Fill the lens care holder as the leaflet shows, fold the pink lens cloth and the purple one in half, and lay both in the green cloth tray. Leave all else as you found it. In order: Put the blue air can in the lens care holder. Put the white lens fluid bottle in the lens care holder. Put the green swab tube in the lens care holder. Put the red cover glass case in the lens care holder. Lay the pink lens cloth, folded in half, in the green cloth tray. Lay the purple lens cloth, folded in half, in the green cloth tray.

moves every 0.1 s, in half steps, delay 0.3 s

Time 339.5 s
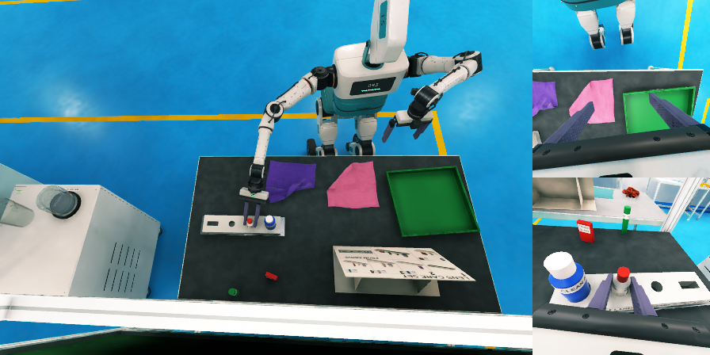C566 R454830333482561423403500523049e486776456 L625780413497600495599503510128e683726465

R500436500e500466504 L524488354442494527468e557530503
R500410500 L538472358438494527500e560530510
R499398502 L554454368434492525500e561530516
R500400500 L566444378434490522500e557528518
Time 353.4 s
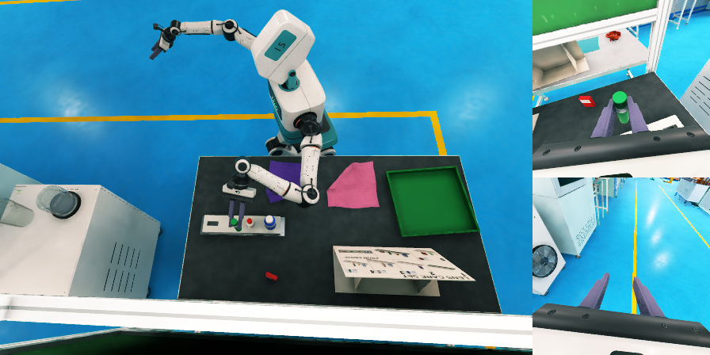C566 R301800592421562501501500600056e429764586 L445786325481561423403500524026e520776350

L516512591e496420517
L520524598e490424520
L523548572e494446517
L521570537e499474509
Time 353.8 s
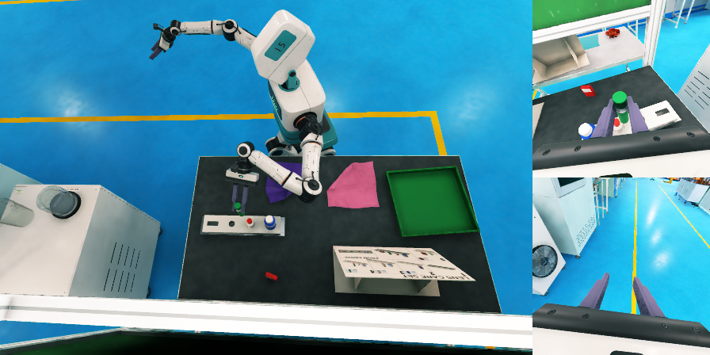C566 R301800591421561501501500600056e429764586 L447787340481562423403500524026e521765351

L514580504e507506497
L509572487e511524490
L506554483
L502530485
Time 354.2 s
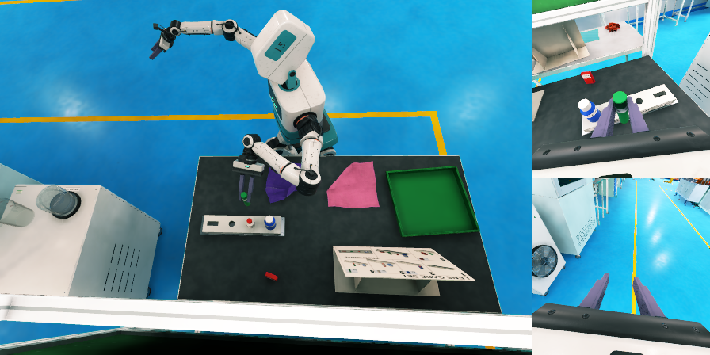C566 R301800592421561501501500600056e429764586 L452799353482562423403500523026e520753354

L500514493
hold
L500500500
hold
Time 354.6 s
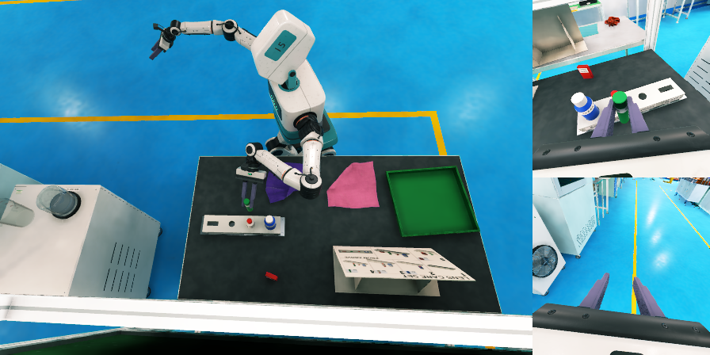C566 R301800591421561501501500600056e429764586 L453809349482562424403500523026e522758353

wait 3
L492502495
L483502486
L466504476
L452506467
L444508462
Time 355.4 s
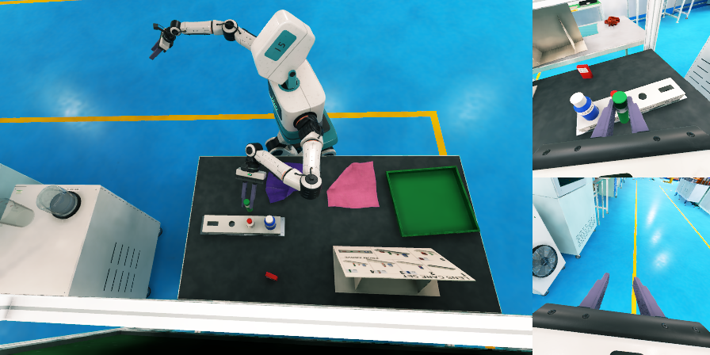C566 R301800592421561501501500600056e429764586 L452809349482562424403500523026e522758353

L439508458e470492507
L440508459e469492508
L447506464e471496508
L461504472
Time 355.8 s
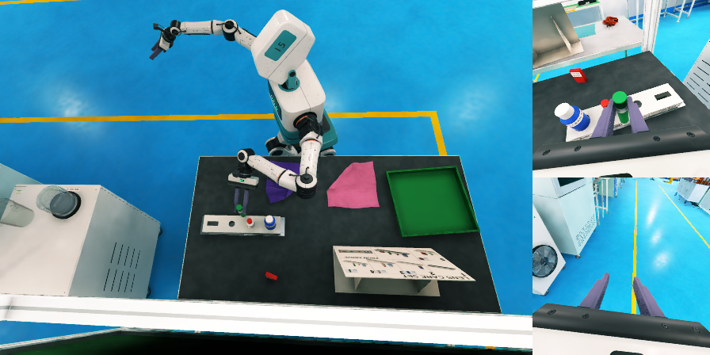C566 R301800592421562501501500600056e429764586 L443811342482562424403501523026e517758353

L475504484
L490508494
L498514499
L500520500
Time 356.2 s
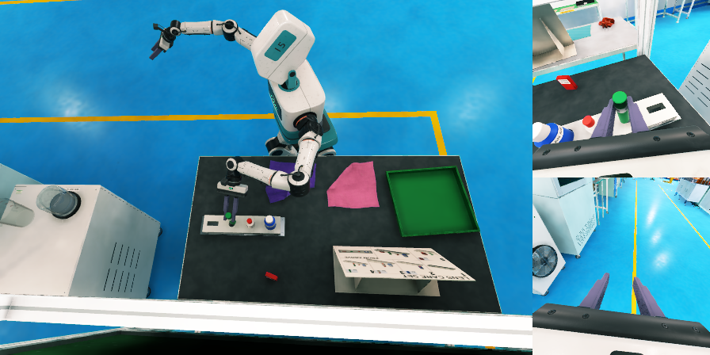C566 R301800592421562501501500600056e429764586 L431812334483562424403501523026e511757355

L500524500
L500530500
L500536500
L500532500
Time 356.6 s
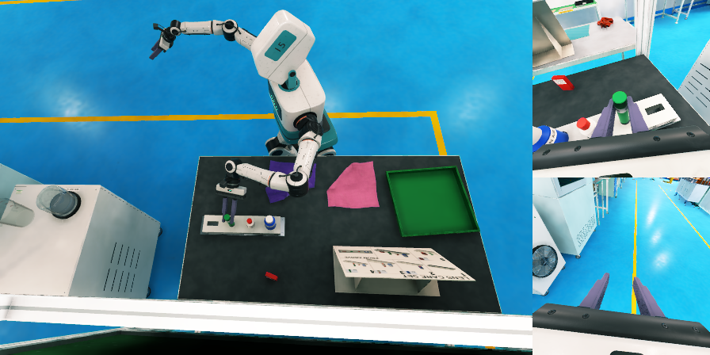C566 R301800592421561501501500600056e429764586 L430815333482562424403500523026e509758355

L502526501
hold
L500504500
hold
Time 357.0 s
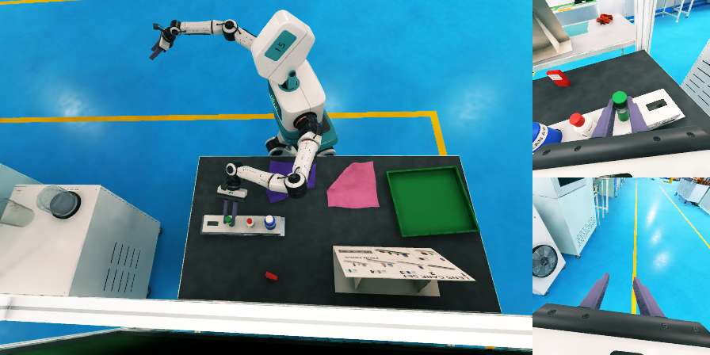C566 R301800592421562501501500600056e429764586 L430822333482562424403500523026e508760355

hold
L500502500500500500519
hold
L500500500
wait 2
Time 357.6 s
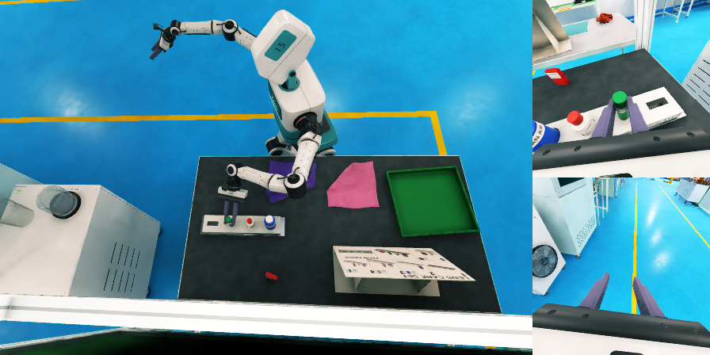C566 R301800592421561501501500600056e429764586 L430824333482562424403500523026e508761355

hold
hold
hold
L500494500
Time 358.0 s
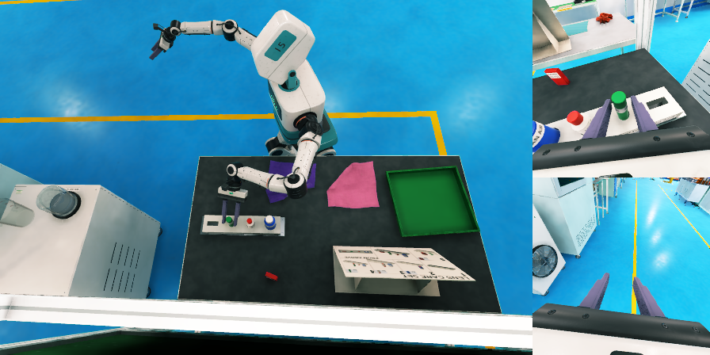C566 R301800592421562501501500600056e429764586 L430824333482562424403500524045e508761355

L500480500
L500456500
L500430500
L512426484503502499500
